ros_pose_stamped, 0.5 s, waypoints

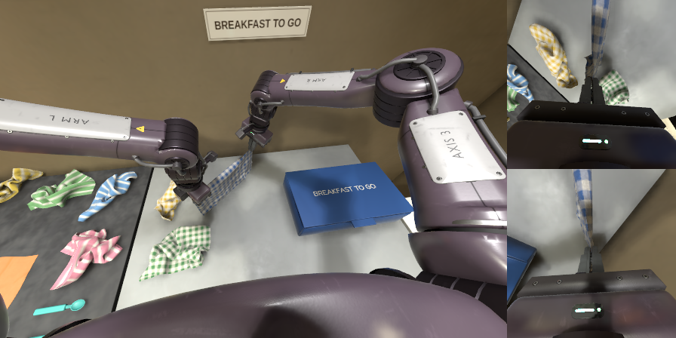R 624 -72 170, 17 16 -97, 71 66 24, 2. L 425 142 172, 17 17 -97, -71 -66 -24, 2. Base. Head -8 52. Camera 132 -10 666, 61 -9 -79, -14 -99 0
right_pose: {position: {x: 0.6242, y: -0.0725, z: 0.1698}, orientation: {x: 0.397, y: 0.910, z: 0.109, w: 0.048}}
right_gripper: {position: 0.0020}
left_pose: {position: {x: 0.4254, y: 0.1420, z: 0.1717}, orientation: {x: -0.909, y: 0.398, z: -0.046, w: 0.112}}
left_gripper: {position: 0.0016}
base: {forward: 0.0000, left: 0.0000, turn_left: 0.000}
head: {pan: -0.139, tilt: 0.906}

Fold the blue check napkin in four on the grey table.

right_pose: {position: {x: 0.6247, y: -0.0761, z: 0.1470}, orientation: {x: 0.375, y: 0.918, z: 0.120, w: 0.049}}
right_gripper: {position: 0.0000}
left_pose: {position: {x: 0.4133, y: 0.1307, z: 0.1477}, orientation: {x: -0.917, y: 0.377, z: -0.049, w: 0.120}}
left_gripper: {position: 0.0000}
base: {forward: -0.0001, left: 0.0000, turn_left: 0.000}
